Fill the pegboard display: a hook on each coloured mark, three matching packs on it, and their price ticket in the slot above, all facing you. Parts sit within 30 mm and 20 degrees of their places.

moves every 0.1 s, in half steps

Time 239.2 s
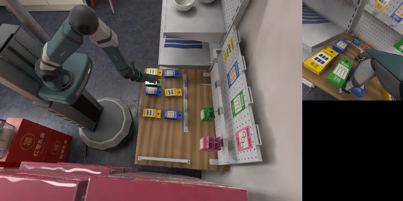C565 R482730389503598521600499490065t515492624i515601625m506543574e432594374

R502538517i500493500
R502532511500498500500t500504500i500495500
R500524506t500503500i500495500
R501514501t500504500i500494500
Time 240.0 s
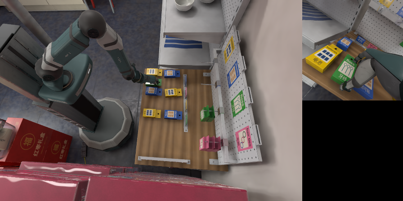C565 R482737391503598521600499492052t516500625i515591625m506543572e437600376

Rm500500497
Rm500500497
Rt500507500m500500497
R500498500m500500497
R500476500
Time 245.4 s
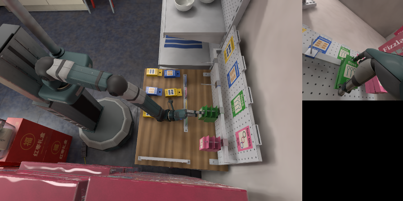C565 R549701320600501500502407464068t515490624i515603624m506543572e448655340

hold
hold
hold
hold
hold
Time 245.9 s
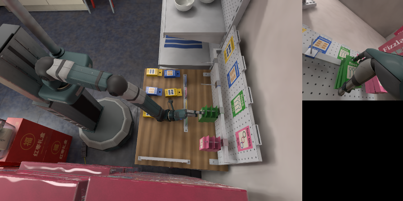C565 R549701320600501500502407464068t515490624i515603624m506544574e448655340

R497500500
R486500500
R470500503
R450498506
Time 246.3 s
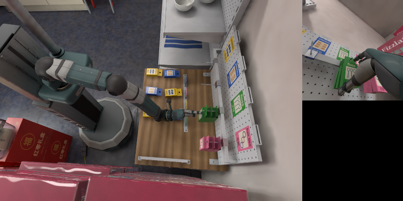C565 R546701320600502500502407463068t515490624i515603624m506544574e448653340

R439500505500502503500
R446508507499506520500
R457514510496508539500
R463518513494508555500
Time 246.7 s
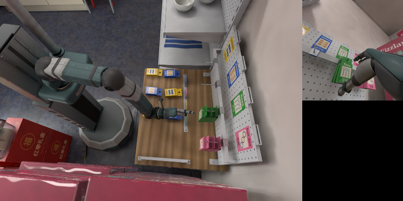C565 R535703322598520496517408465068t515490624i515603624m506544574e448640339

R461522514492506562500
R461524514492504565500
R463524516492502565500
R464524514492498565500
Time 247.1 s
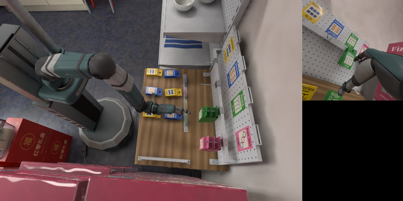C565 R527709324583556492551420468068t515490624i515603624m506544574e444619341

R464524514492496565500
R466526513492494565500
R466526513492490565500
R467530512492488565500
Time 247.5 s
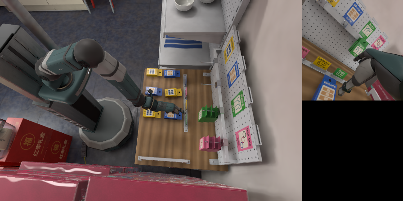C565 R518717327546588490585453476068t515490624i515603624m506544574e437603344

R471532510494486563500
R483542508495484559500
R493548507497484552500
R498544504499488542500
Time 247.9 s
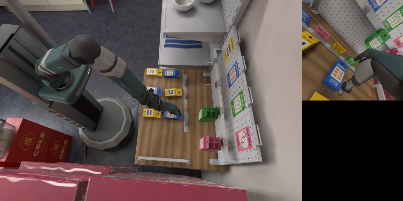C565 R513726329509599489599489487068t515490624i515603624m506544574e436600345

R501532501499492528500
R501516501500496514500
hold
hold
R500500500500500500500
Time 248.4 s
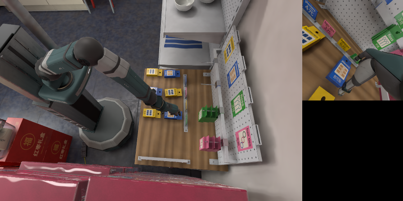C565 R513729329500599489600499490068t515490624i515603624m506544574e437603345

R500504500t500506501i500493501
R500516500i500492501
R500530500
R500536500t500503500i500495500
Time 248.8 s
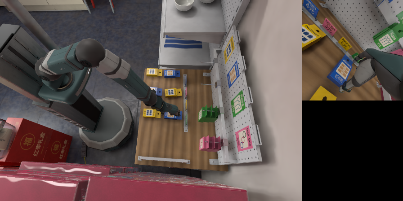C565 R513732329500599489600499490059t515496625i515595625m506544574e438605344

R499534499t500503500i500495500
R499524499
R500516500t500503500i500495500
Rt500499500i500499500
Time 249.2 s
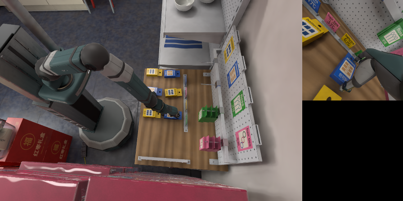C565 R513737329500599489600499490054t515498625i515591625m506544574e441609344

R500504500t500504501i500495501m500500499
Rt500506501i501494501m500500497
Rt500507501
Rm500500497
Rm500500497
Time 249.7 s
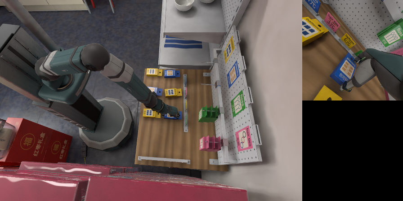C565 R513737329501599489599498490053t515499625i515590626m506544571e441609344

Rm500500497
R500500500m500500497
R499480501
R500456503499500499500m500500497
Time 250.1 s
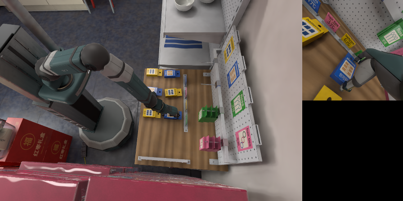C565 R513736329500599489600499490053t515499625i515590626m506544568e440608344

R508436512496498484500
R516430520493496469500
R525438529490494454500
R529448536490494446500
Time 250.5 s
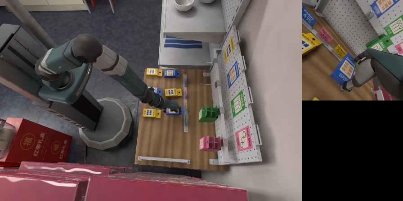C565 R517723332520597485597479493053t515499625i515590626m506544565e436600347

R530454538492494442500
R531456539492494442500
R531458539492494439500
R533460541492492439500
